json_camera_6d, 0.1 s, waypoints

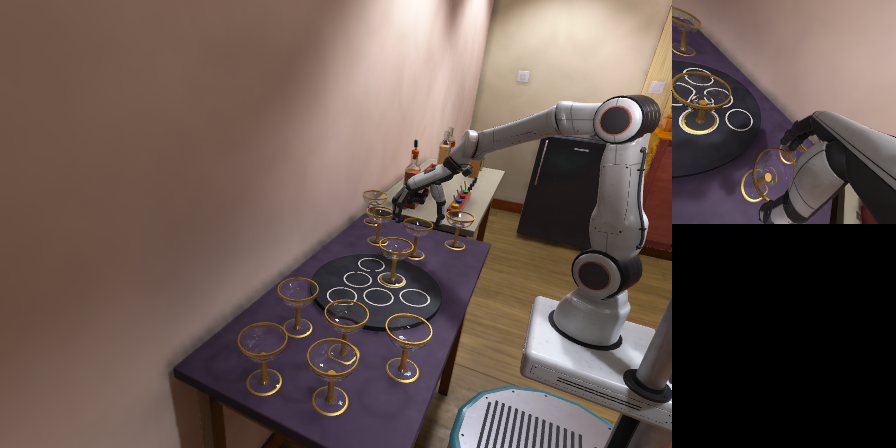R 276 -17 1360, -4 91 41, -97 -14 20, 109, tips 21 2 177, 34 132 178, 9 131 178, -14 57 94, -30 56 85. Base. Camera 674, 5 -91 -42
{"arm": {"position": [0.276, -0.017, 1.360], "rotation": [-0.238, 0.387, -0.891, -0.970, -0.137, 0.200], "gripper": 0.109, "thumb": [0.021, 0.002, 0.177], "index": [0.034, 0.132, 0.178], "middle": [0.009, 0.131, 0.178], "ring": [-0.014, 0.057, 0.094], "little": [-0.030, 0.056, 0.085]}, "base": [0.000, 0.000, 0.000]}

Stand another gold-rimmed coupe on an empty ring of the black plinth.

{"arm": {"position": [0.276, -0.006, 1.364], "rotation": [-0.250, 0.384, -0.889, -0.967, -0.147, 0.209], "gripper": 0.098, "thumb": [0.021, 0.009, 0.177], "index": [0.034, 0.126, 0.178], "middle": [0.009, 0.124, 0.178], "ring": [-0.014, 0.057, 0.094], "little": [-0.029, 0.055, 0.084]}, "base": [0.000, 0.000, 0.000]}
